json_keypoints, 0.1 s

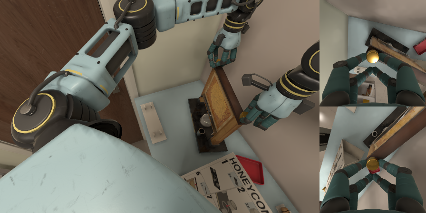R 422 -49 1180, 0 1 -100, 100 3 0, 20, tips 18 -18 130, 19 18 131, -19 5 130, -19 -5 130. L 592 150 1180, 0 0 -100, -33 -94 0, 20, tips 19 18 129, 19 -18 130, -19 -5 130, -19 5 130. Base. Camera 109 46 1519, 42 36 -84, 65 -76 0
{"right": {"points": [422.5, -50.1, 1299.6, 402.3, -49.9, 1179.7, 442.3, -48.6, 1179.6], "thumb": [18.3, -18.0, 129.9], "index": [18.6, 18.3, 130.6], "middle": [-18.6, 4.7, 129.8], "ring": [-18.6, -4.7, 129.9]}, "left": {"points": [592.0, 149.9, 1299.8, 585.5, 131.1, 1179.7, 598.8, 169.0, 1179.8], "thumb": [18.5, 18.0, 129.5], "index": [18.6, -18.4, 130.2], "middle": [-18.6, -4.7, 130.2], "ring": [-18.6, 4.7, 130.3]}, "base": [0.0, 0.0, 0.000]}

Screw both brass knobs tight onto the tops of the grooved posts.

{"right": {"points": [418.8, -50.1, 1300.1, 406.4, -46.9, 1180.2, 431.0, -51.6, 1180.1], "thumb": [18.5, 10.5, 113.7], "index": [18.6, -23.3, 101.0], "middle": [-18.6, -33.3, 96.8], "ring": [-18.6, 33.0, 97.1]}, "left": {"points": [593.4, 153.7, 1300.1, 586.8, 143.2, 1180.1, 600.2, 164.5, 1180.1], "thumb": [18.3, -10.1, 114.2], "index": [18.6, 24.2, 101.5], "middle": [-18.6, 32.9, 96.5], "ring": [-18.6, -33.9, 96.6]}, "base": [-0.1, 0.1, 0.000]}
